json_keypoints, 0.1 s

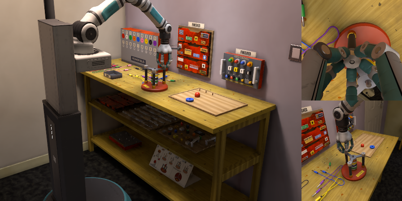R 684 140 157, 0 -1 -100, -100 -1 0, 23, tips 0 -19 147, 20 -7 147, 12 16 147, -12 16 146, -18 -6 147. Base. Camera -574 -1649 704, 51 79 -35, 84 -54 1
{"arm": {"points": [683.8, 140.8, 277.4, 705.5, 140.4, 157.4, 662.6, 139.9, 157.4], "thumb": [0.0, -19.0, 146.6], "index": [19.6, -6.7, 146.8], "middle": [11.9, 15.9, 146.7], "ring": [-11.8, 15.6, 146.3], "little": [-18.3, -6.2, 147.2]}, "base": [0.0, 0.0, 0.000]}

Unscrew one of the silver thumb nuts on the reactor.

{"arm": {"points": [683.9, 140.4, 278.3, 706.0, 139.2, 158.3, 662.1, 139.9, 158.3], "thumb": [0.0, -19.5, 146.3], "index": [20.1, -6.5, 146.5], "middle": [11.6, 16.7, 146.4], "ring": [-11.5, 16.4, 146.1], "little": [-18.9, -6.0, 146.9]}, "base": [0.0, 0.1, 0.000]}
